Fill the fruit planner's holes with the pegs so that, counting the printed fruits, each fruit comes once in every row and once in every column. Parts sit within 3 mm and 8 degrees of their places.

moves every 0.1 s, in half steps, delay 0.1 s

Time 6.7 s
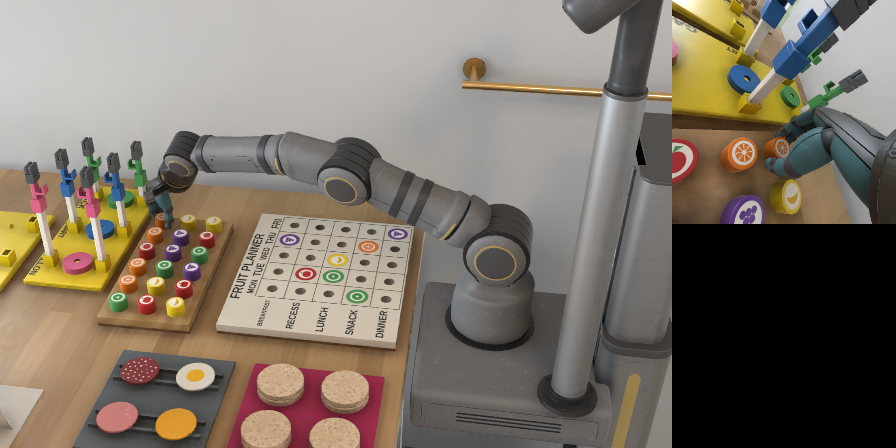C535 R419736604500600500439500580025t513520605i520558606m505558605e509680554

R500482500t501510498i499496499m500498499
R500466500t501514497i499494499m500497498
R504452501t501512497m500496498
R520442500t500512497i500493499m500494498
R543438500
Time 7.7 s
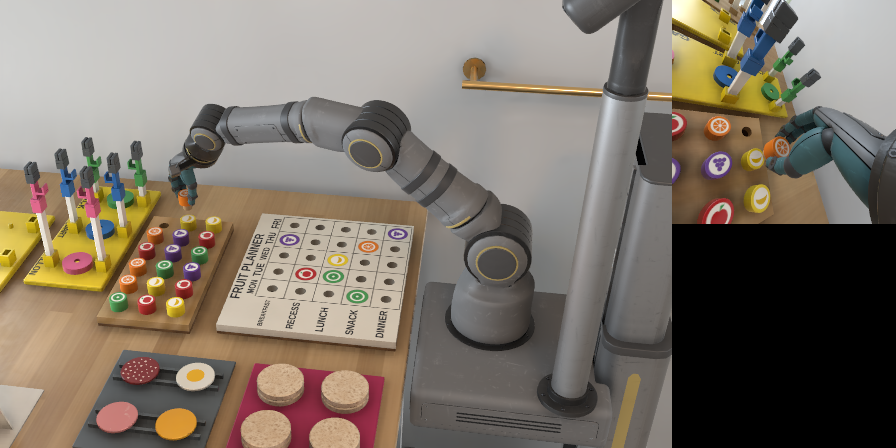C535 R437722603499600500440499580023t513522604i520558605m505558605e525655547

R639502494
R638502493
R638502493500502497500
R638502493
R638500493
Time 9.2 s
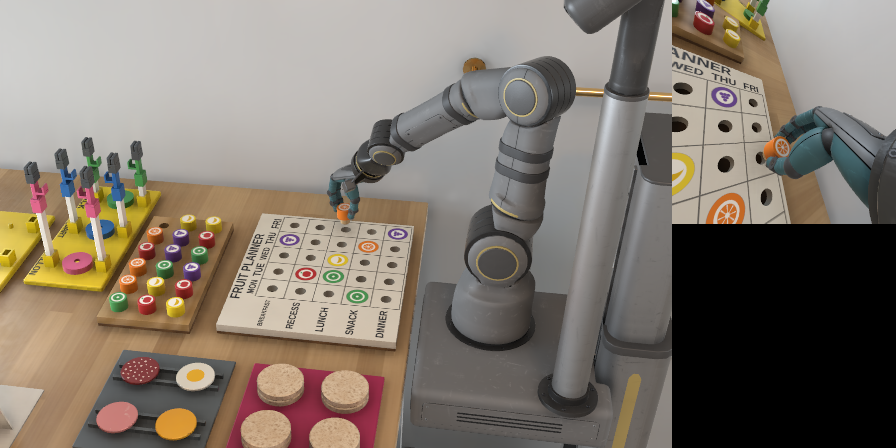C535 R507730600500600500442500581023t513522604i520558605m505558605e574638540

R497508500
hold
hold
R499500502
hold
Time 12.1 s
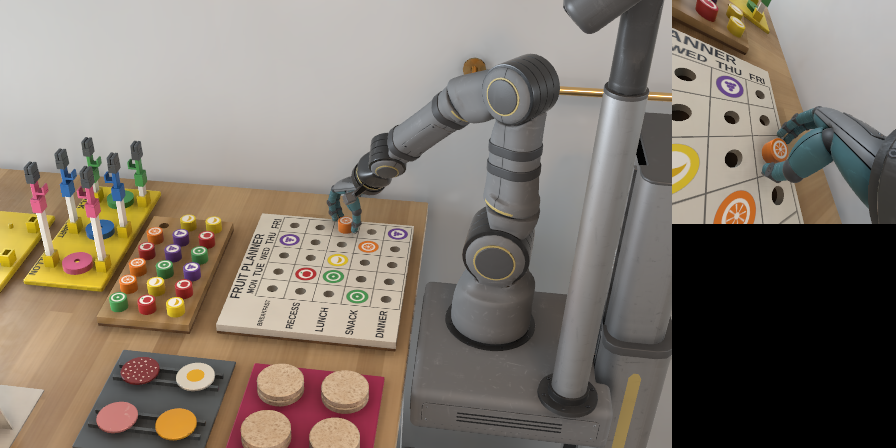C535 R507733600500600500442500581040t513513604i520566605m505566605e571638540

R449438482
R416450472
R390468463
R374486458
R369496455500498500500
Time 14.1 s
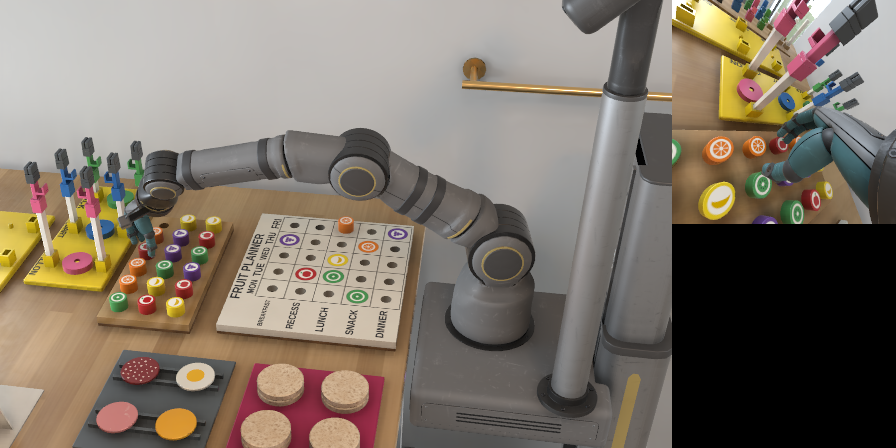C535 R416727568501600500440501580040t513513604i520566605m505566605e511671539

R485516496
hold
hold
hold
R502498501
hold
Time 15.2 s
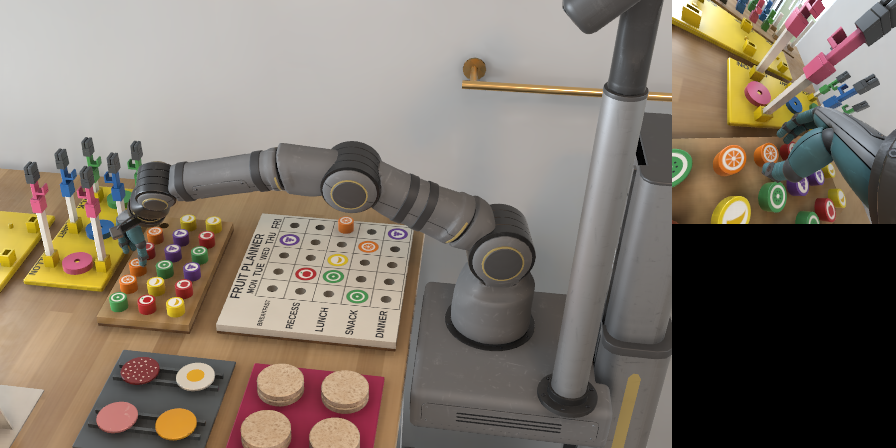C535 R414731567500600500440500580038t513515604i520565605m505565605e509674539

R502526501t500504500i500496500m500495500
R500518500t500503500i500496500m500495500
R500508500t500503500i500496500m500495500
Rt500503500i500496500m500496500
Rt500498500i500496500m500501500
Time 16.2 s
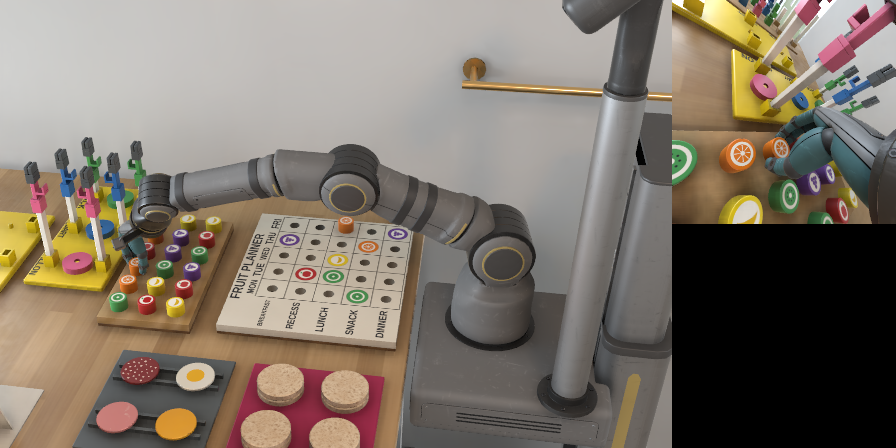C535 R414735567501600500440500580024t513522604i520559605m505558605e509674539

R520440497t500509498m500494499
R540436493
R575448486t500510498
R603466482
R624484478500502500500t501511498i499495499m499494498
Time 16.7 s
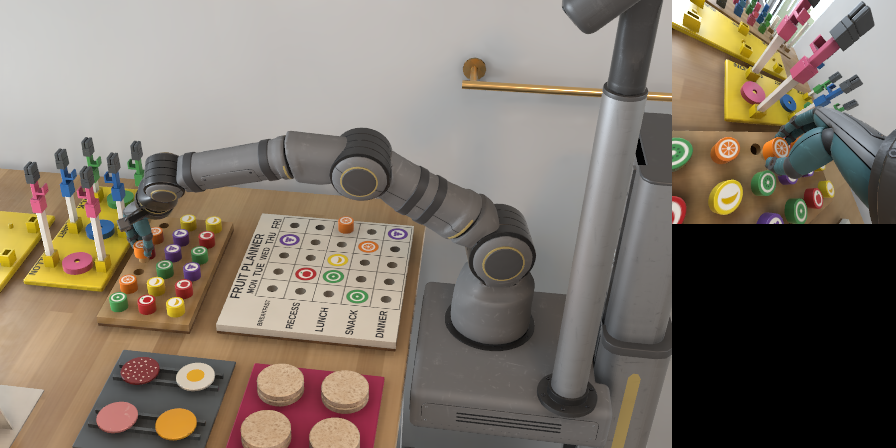C535 R421724566500600500440500580023t513521604i520558605m506558606e518660536

R631494475t501513497i499494499
R632498474m500493497
R634500475m500493497
R632500477
R632500477
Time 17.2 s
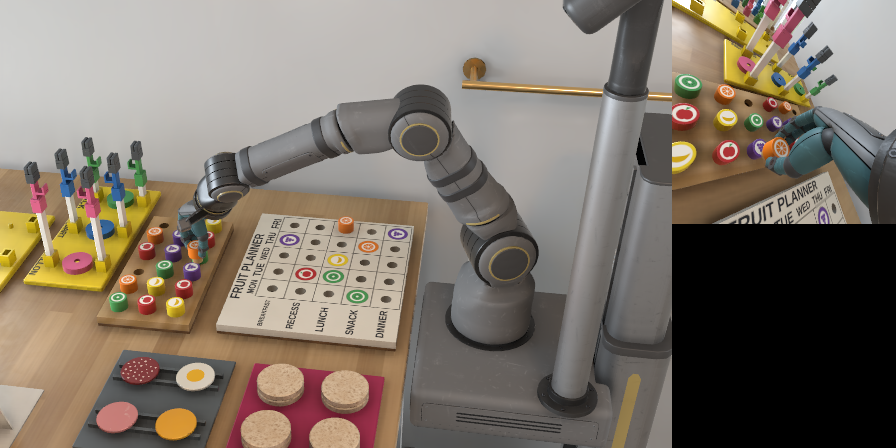C535 R448722560499600500440499580023t513522605i520558605m505557605e540644533

R631500475500502497500
R631502475
R629506474
R624512478
R602526481500502500500
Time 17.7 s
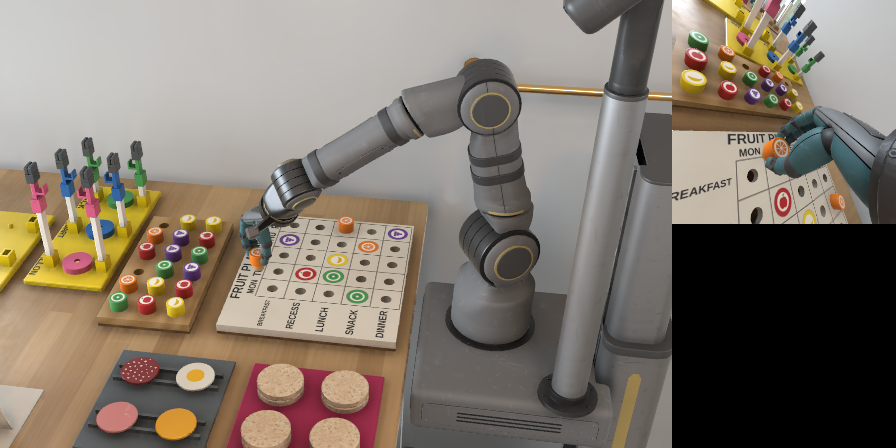C535 R475723555500600500441500581023t513522605i520558605m505557605e564638538

R574540488
R542544494
R520538497
R506526499
R500516500
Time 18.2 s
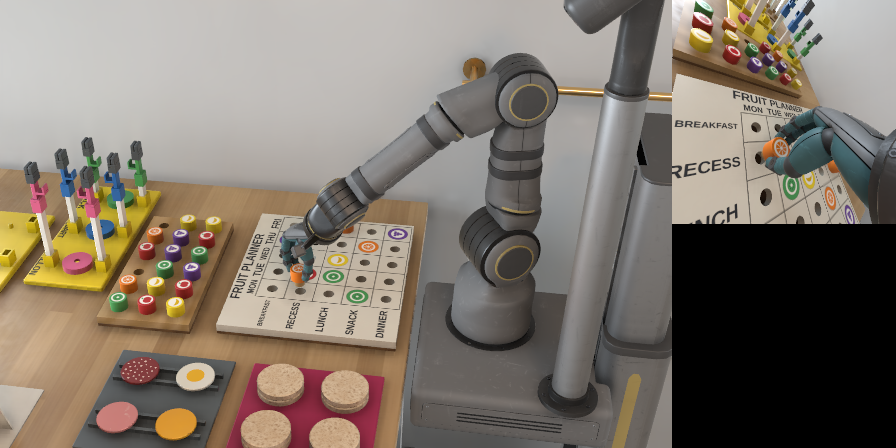C535 R487730553499600500442499581023t513522605i520558605m505557605e569638539

hold
hold
hold
R499500502
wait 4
R497502500
R497506500
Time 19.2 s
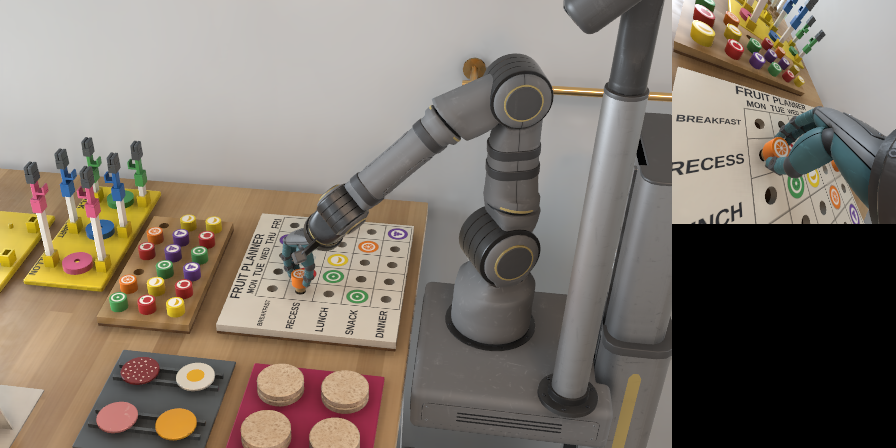C535 R487732553500600500442500581023t513522605i520558605m505557605e568638539

R497510500
R499512502
R500514500
R500514500
R500514500
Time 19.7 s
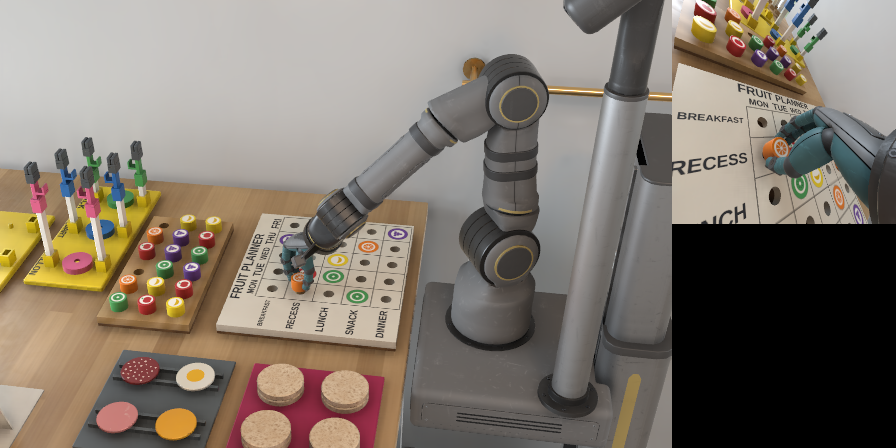C535 R487734553500600500442500581023t513522605i520558605m505557605e566638538

R499514502t500511497m500495498
Rt500505499i500498499m500498499
Rt500499500i500501500m500501500
R499500502t500499500
Rt500498500i500502500m500502500
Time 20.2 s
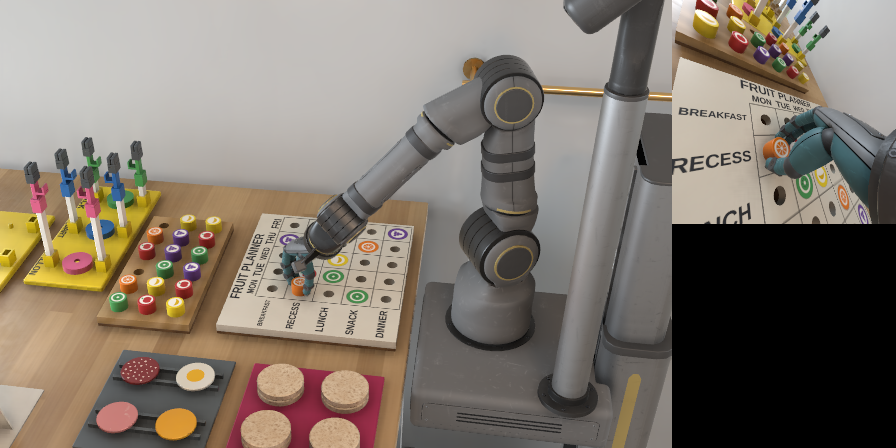C535 R487736553500600500442500581027t513520605i520559605m505559605e564638538

Rt500498500i500503500m500502500
Rt500495500i500505500m500504500
Rt500493500i500506500m500506500
hold
Rt500497500
hold
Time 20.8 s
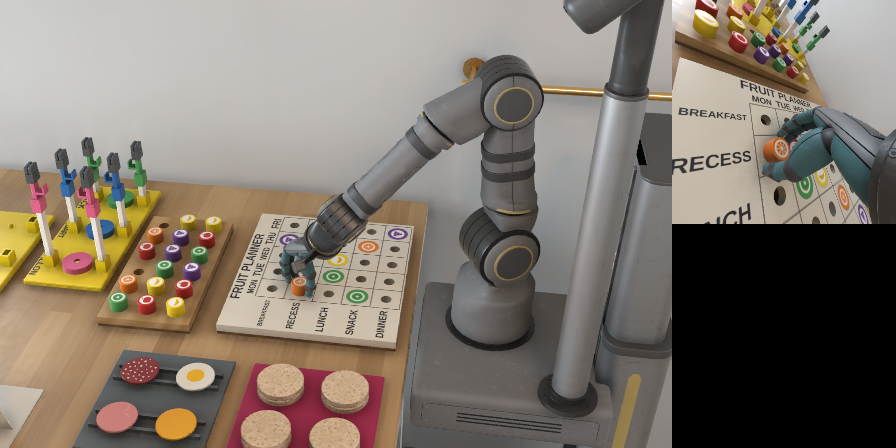C535 R487736553500600500442500581040t512513605i520566605m505566605e564638538

R499492502
R499478502
R494458505
R475442516
R450438533
R421452553
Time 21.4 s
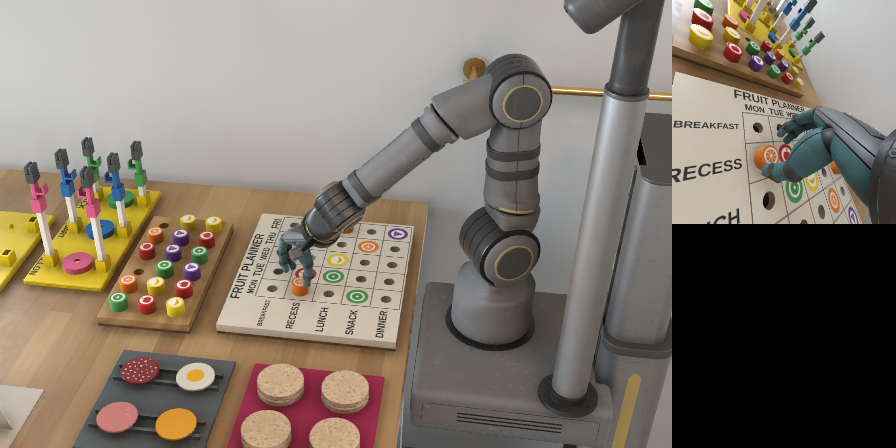C535 R484728555499600500442500581040t512513605i520566605m505566605e567638539

R399472569
R384488578500498500500
R379496582
R377498581
R379500582500498500500
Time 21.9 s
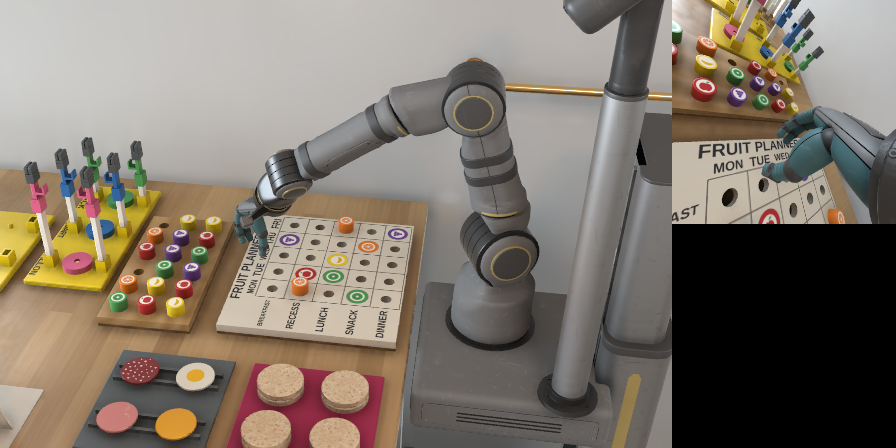C535 R462724569500600500441501581040t512513605i520566605m505566605e548641536

R379500582
R379502582
R381506579
R395514571500498503500
R415524557
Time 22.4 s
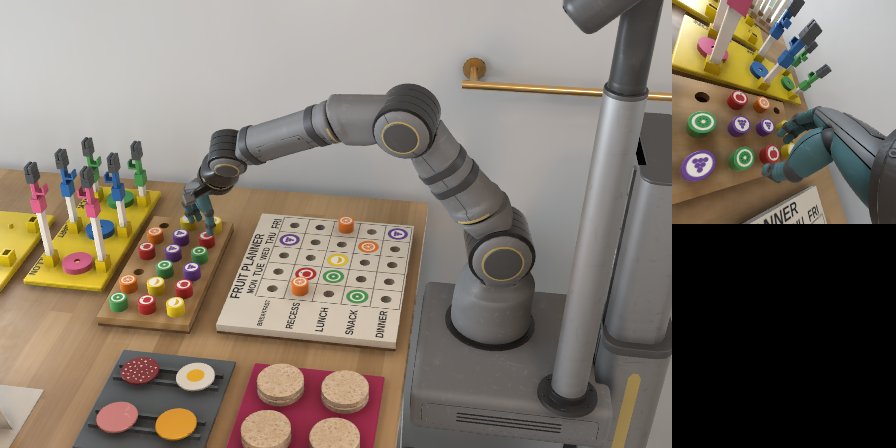C535 R437724585501600500440501580040t512513605i520566605m505566605e525653542

R443530540
R469528522
R487520508
R496510502
hold
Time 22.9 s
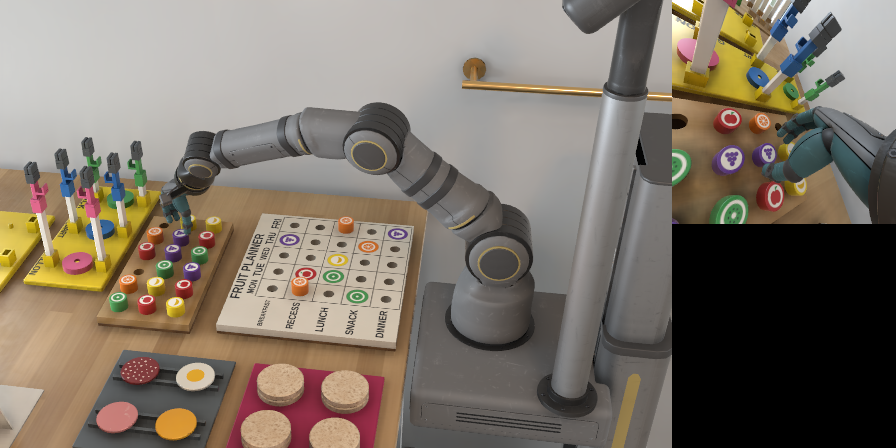C535 R430729590500600500440500580040t512513605i520566605m505566605e519661545

hold
hold
R500510500t500502500i500498500m500498500
R501522498t500504500m500499500
R501532498t501509499i500496500m500497500
R502534501t500504500i500496500m500496500
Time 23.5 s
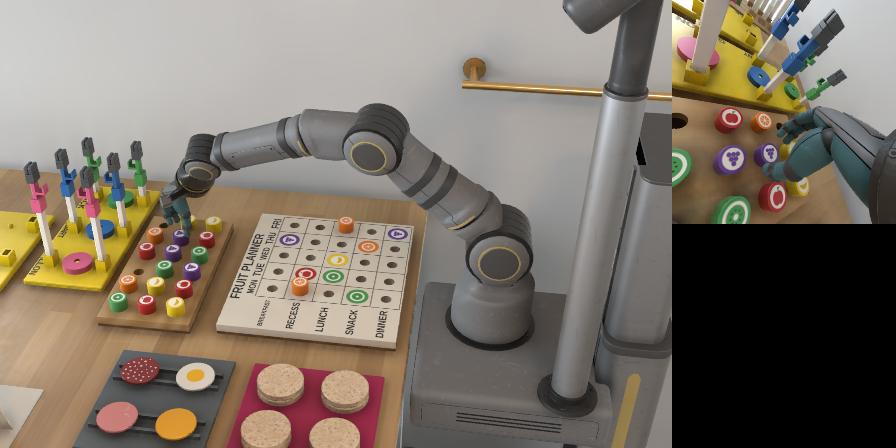C535 R430731590500600500440500580037t513515605i520565605m505565605e518661545

R502528501t500504500i500495500m500495500
R500518503t500503500i500495500m500495500
Rt500504500i500495500m500495500
Rt500504500i500495500m500495500
Rt500502500i500498500m500499500
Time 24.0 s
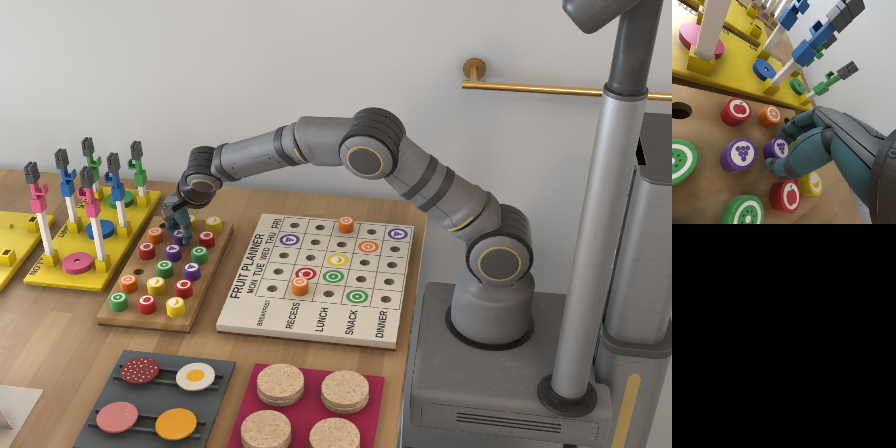C535 R430736590500600500440500580025t513520605i520558606m505558605e517662545

Rt500507498i499497499m500498499
R500494500t501513496i499495498m500496498
R500484500t501514496i499494498m500495498
R500468500i499492498m500493498
R504452501
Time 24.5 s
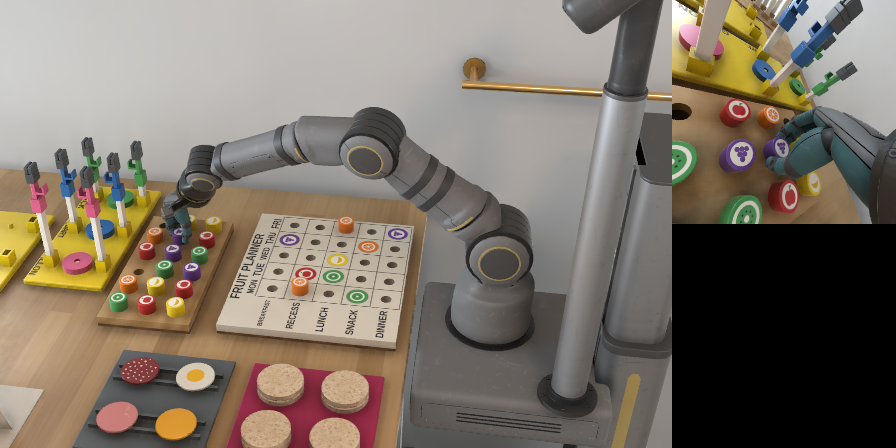C535 R430734590500600500440500580023t513522604i520558605m505558605e517662545

R520442497
R540438493
R572450484
R600464480
R620482477501502498500
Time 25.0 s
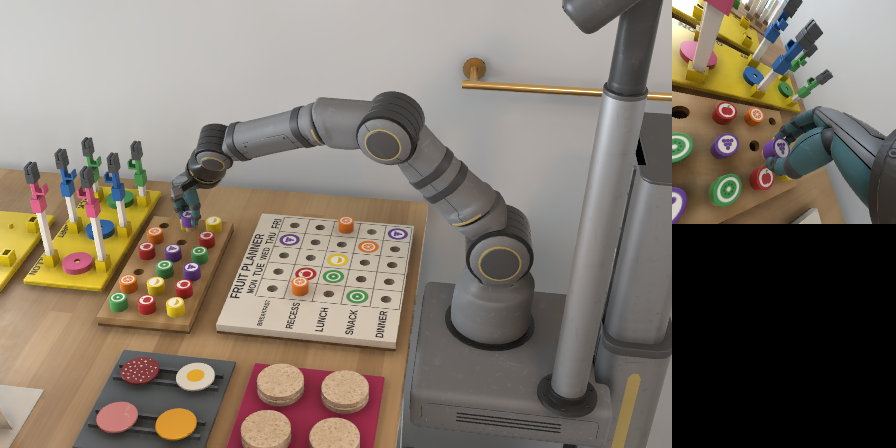C535 R439723588500600500440500580023t513522604i520558605m506558605e527652542

R628492473
R630498473
R630500473498502499500
R629502474
R629502474
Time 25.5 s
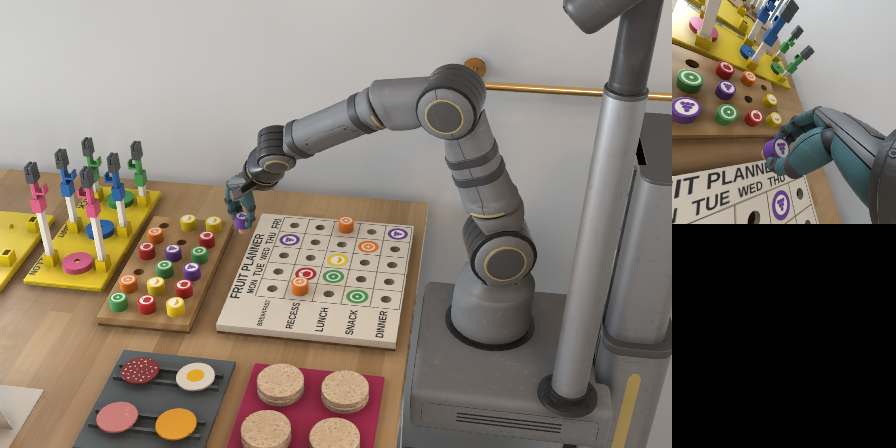C535 R466722583499600500441499581023t513522604i520558605m506557605e550640539

R626506475
R622512477500502497500
R600528480
R574540485
R542544491
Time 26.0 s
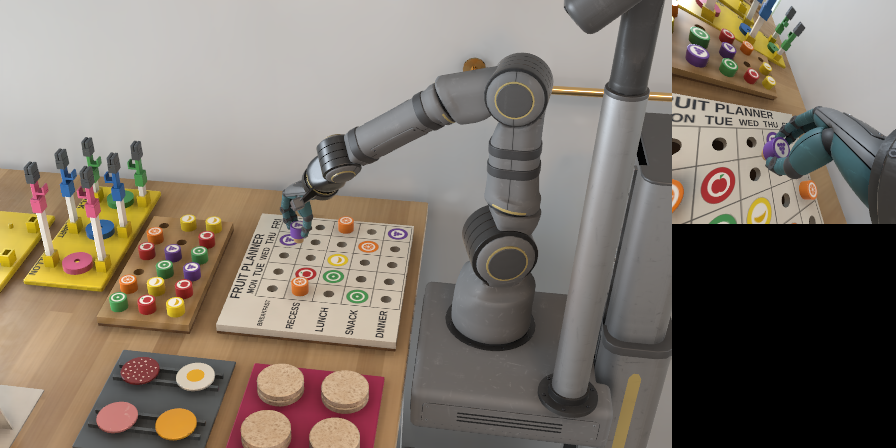C535 R489726578500600500441500581023t513522604i520558605m506557605e571638540

R518538496
R506528499
R500516500
R499508502
hold
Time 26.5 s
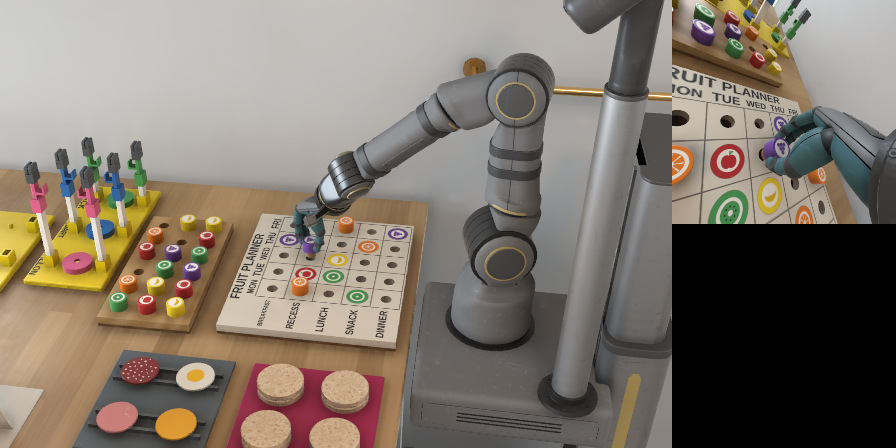C535 R491731577500600500442500581023t513522604i520558605m506557605e569638540

hold
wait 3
R500502500
R500504500
R500508500
R499512502
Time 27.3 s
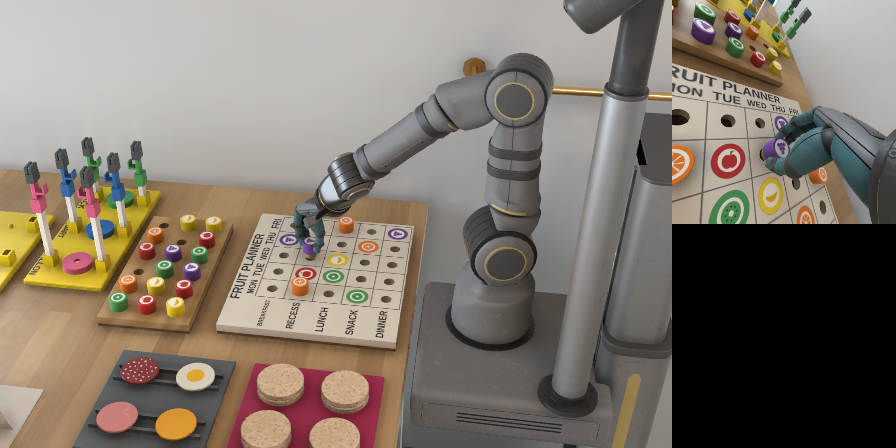C535 R491732577501600500441500581023t513522604i520558605m506557605e569638540

R499514502
R499514502
R500514500
R500514500
R500514500t501508498i500496499m500496498
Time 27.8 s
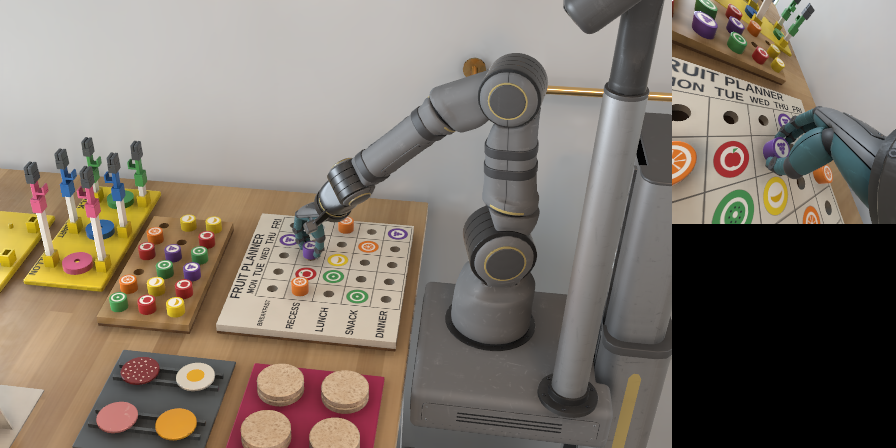C535 R491735577501600500442500581023t513522604i520558605m506557605e566638540

R499508502t500501500i500499500m500499500
R499502502t500499500i500501500m500501500
Rt500499500i500502500m500502500
Rt500498500i500502500m500502500
Rt500498500i500503500m500503500
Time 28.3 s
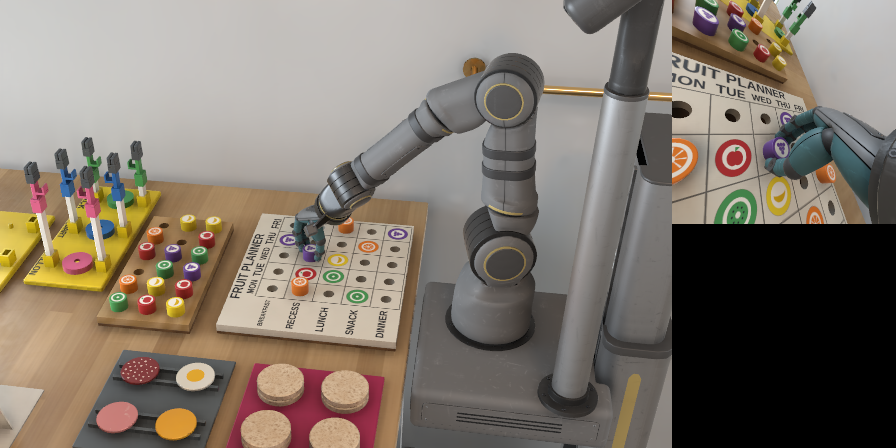C535 R491736578501600500442500581027t513519604i520560605m506560605e565638540

Rt500493500i500506500m500507500
Rm500506500
hold
R499498502
R499486502
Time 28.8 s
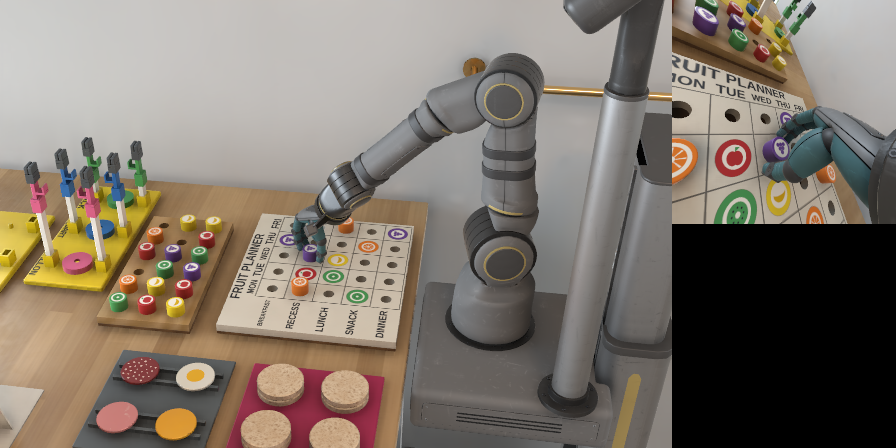C535 R491736578501600500442500581040t513513604i521566605m506566605e565638540

R497468500
R485448506
R466438515
R434444528
R404462541
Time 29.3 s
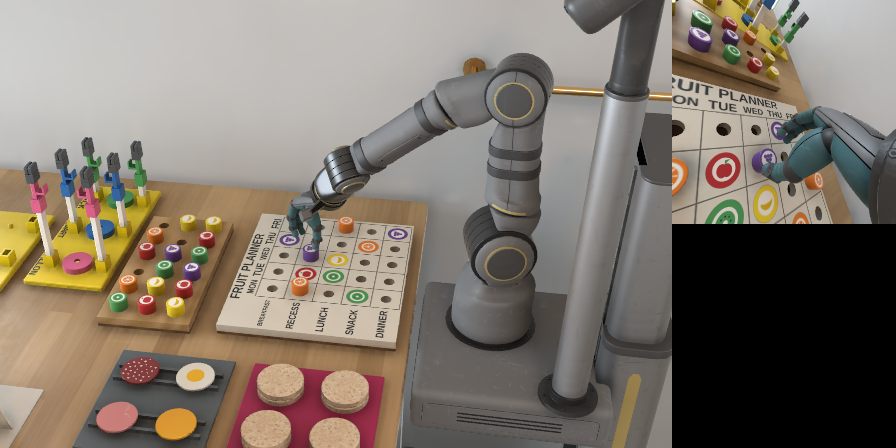C535 R487727579501600500442500581040t513513604i521566605m506566605e567638540

R383480550500498500500
R374492555
R371498556
R371500556500498503500
R371500556
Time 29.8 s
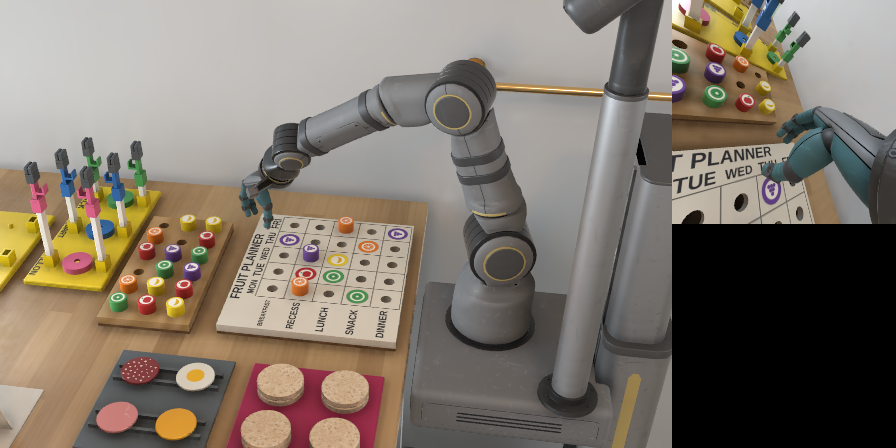C535 R462724590501600500441501581040t513513604i521566605m506566605e543643540

R372500554
R377504555
R382508551
R402518544500498503500
R428526533
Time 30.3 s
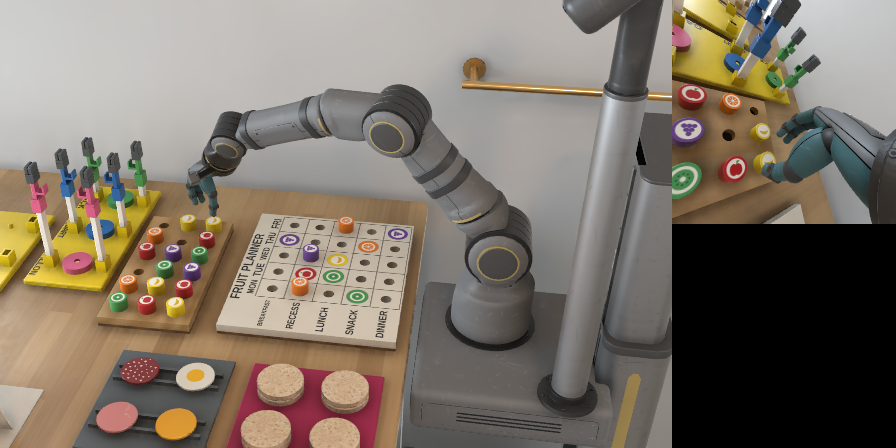C535 R437725600501600500440501580040t513513604i521566605m506566605e523657548

R457528520
R479524512
hold
R499506502
hold
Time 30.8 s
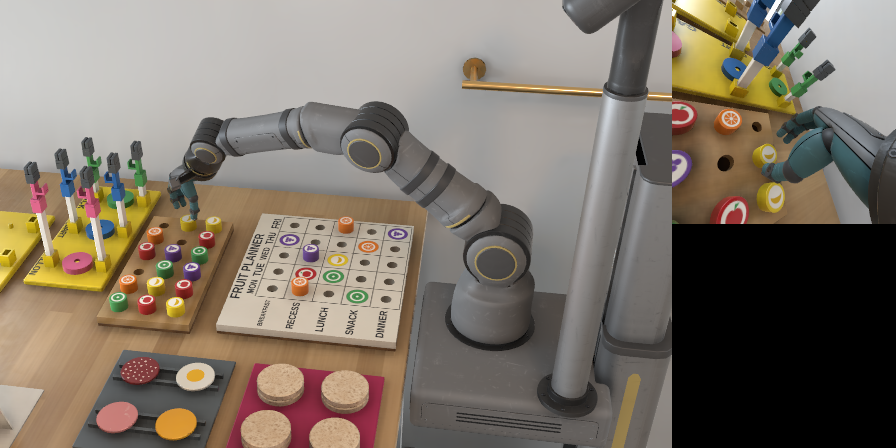C535 R431729602500600500440500580040t513513604i521566605m506566605e518663550

hold
hold
R500512500t500502500i499499500m500499500
R502522501t500506500i499497500m500497500
R502534501t500502500i500498500m500498500
R502534501t500504500i500498500m500498500
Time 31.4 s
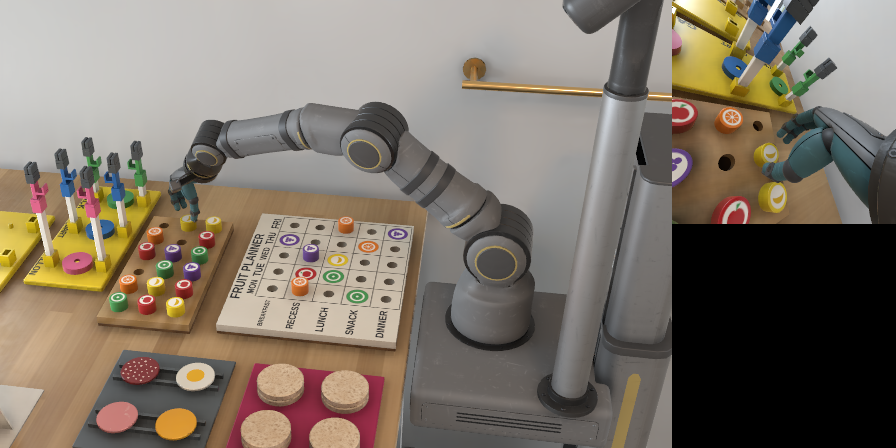C535 R431731602500600500440500580036t513516604i520564605m506565605e517663550

R500528500t500501500i500498500m500498500
R500518500t500504500i500495500m500495500
Rt500504500i500495500m500495500
Ri500495500m500495500
Rt499504500i500495500m500495500
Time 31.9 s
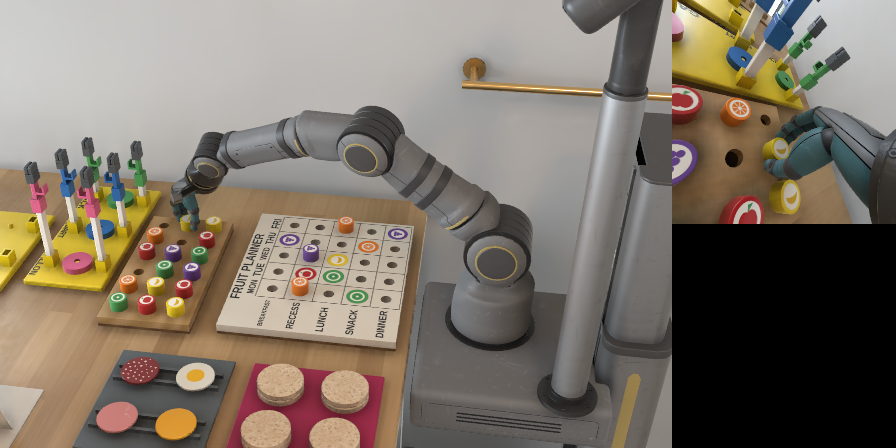C535 R431736602500600500440500580027t513519604i520559605m506559605e517664550

R500498500t499499500i500499500m500495500
R500492500t500503499i500498499m500499499
R500482500t501509498i499497499m500497498
R500466500t502515497i499494499m499496498
R504454501i499494499m499495498
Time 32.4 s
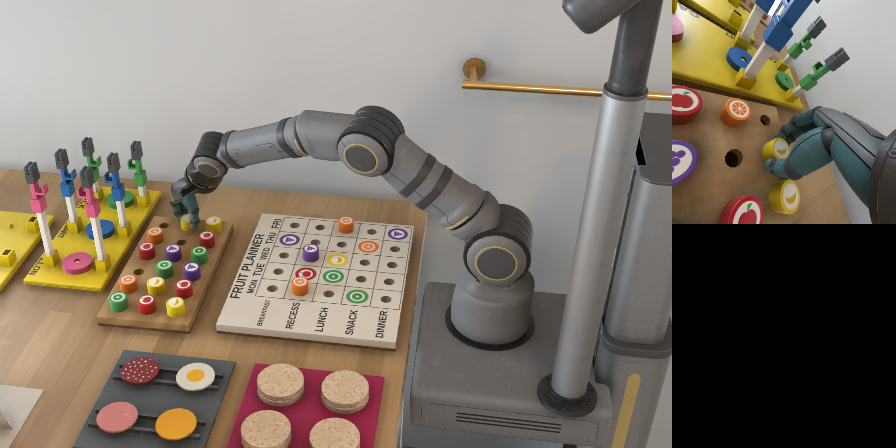C535 R431734602500600500440500580024t513520604i520557605m506557605e517664550

R520442497i499493498m500494498
R540438493t501513497i499492498m500493498
R574448485
R600466480501502498500
R621484475
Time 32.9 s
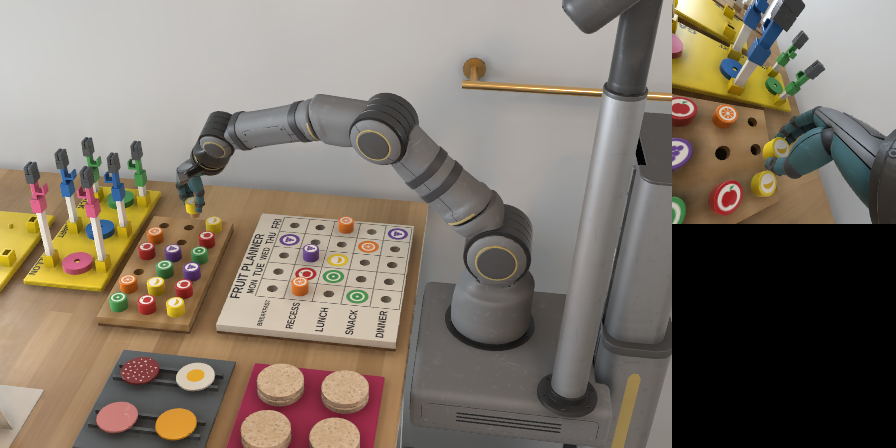C535 R439724601499600500440499580023t513521604i520557605m505557605e526653547

R628494473
R630498473498502499500
R629500474
R629500474
R629502474
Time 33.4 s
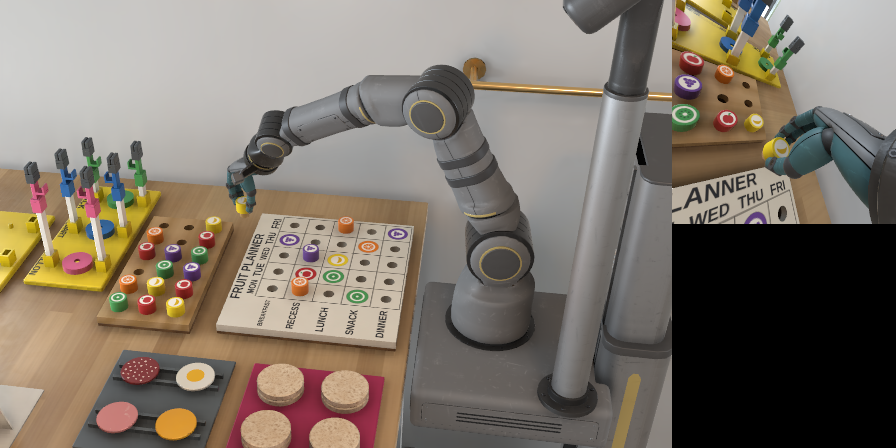C535 R465722596499600500441499581023t513521604i520557605m505557605e547641541

R628506473498502499500
R622514474
R601528478
R574540485500502497500
R542544491
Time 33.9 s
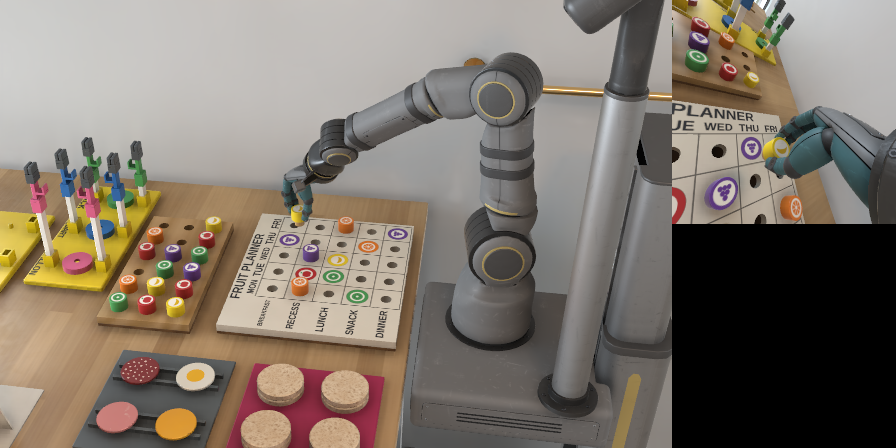C535 R489725591499600500441499581023t513521604i520557605m505557605e568638541

R518538496
R506526499
R499516502
R499508502
hold
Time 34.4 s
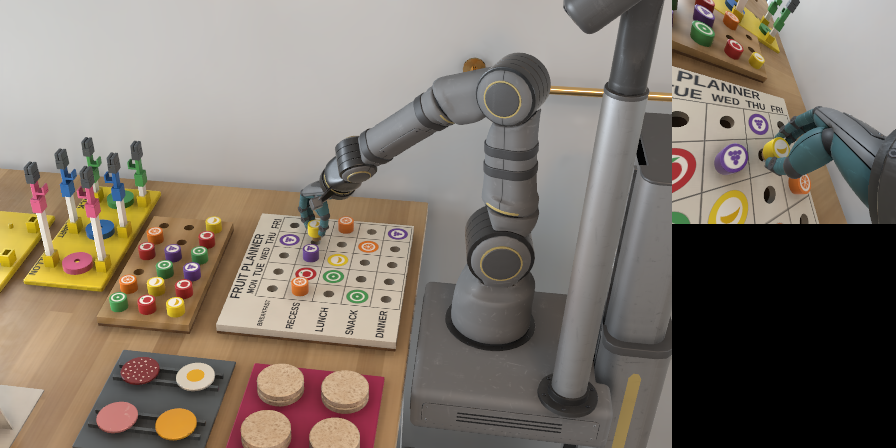C535 R493731590500600500442500581023t513521604i520557605m505557605e566638541

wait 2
R499502502
R496506502
R496510502
R497512500
R500514500
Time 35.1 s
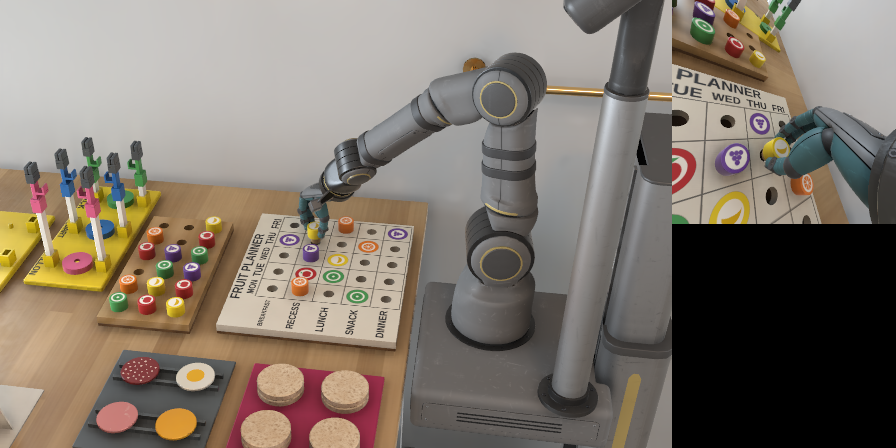C535 R493732590500600500442500581023t513521604i520557605m505557605e565638541

R500514500t500514496m500494498
R499514502
R499514502
R499512502t500508498i500496499m500496499
Rt500501500i500499500m500499500
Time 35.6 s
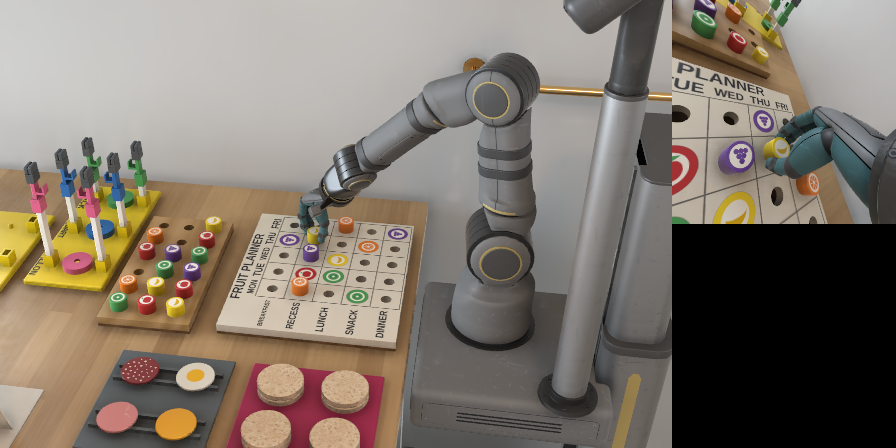C535 R493735590500600500442500581023t513521604i520557605m505557605e562638541

Rt500499500i500501500m500501500
Rt501499500i500502500m500502500
Rt501499500i500503500m500502500
Rt500498500i500503500m500503500
Rt500493500i500507500m500507500
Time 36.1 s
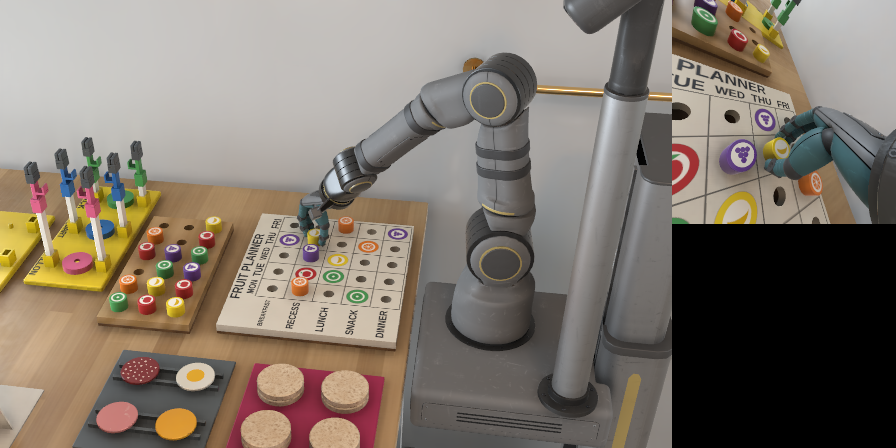C535 R493736590500600500442500581028t513519605i520560605m505559605e562638541

Rt500494500
hold
hold
R499482502
R496462499
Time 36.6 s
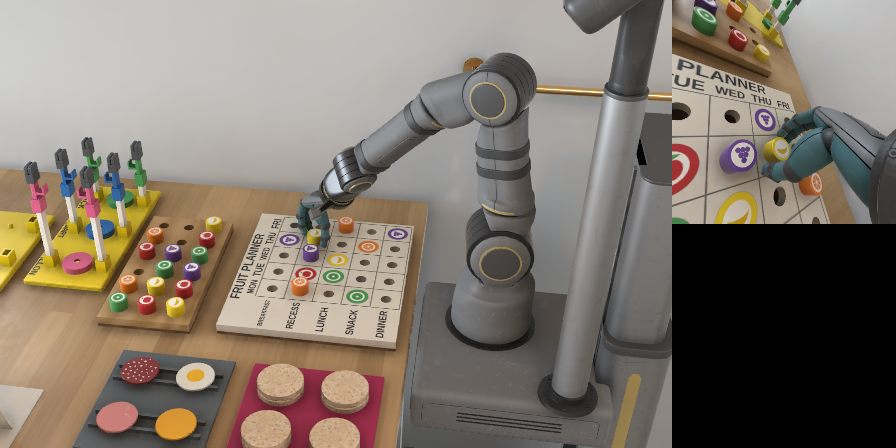C535 R493736590500600500442500581040t513513605i520566605m506566605e562638541

R482442491
R461436478
R429448462500498500500
R401464449
R384482438
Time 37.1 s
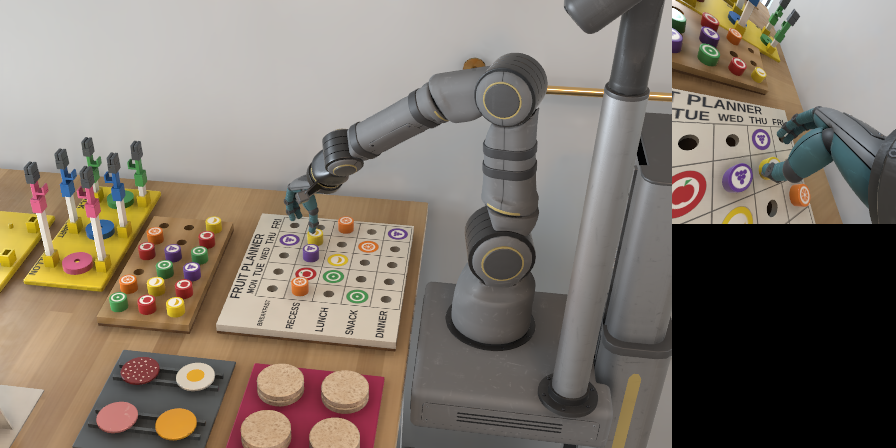C535 R483725585500600500441500581040t513513605i520566605m506566605e563638540

R376494435
R376498432
R375500434
R376500432499498502500
R376500435
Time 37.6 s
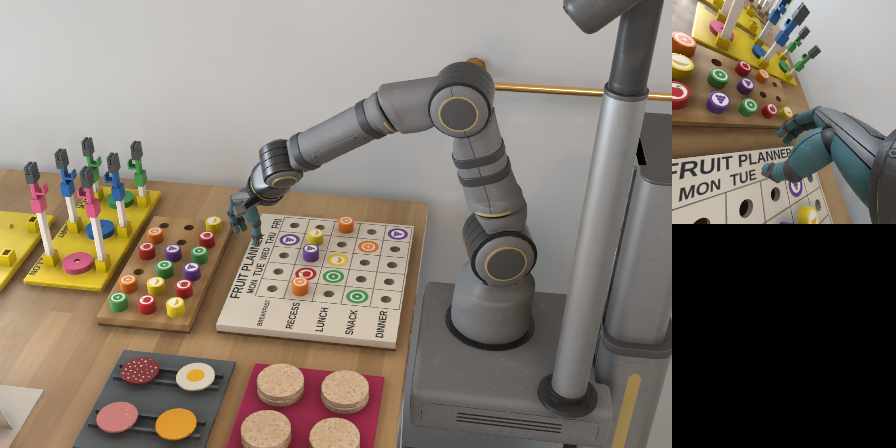C535 R458724571501600500441500581040t513513605i520566605m506566605e544642537

R376500435
R376502435500498500500
R381504436
R388508439
R410516453500498503500
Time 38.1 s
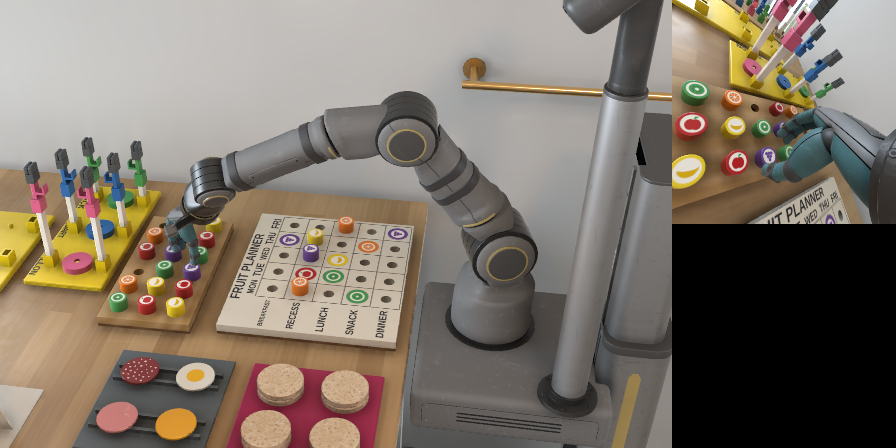C535 R433724558501600500440501580040t513513605i520566605m506566605e525653533

R434526465
R462526481
R482520491
R496512499
hold
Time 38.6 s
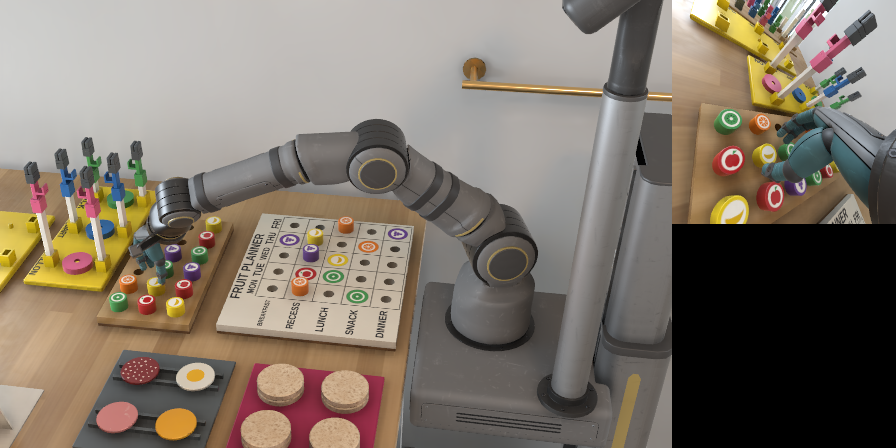C535 R424729553500600500440500580040t513513605i520566605m506566605e518661532

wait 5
R500498503
hold
hold
R500508503t500504500i500499500m500499500
R502520501t500508499i500497499m500496499
R502532501t500503500i500499500m500499500
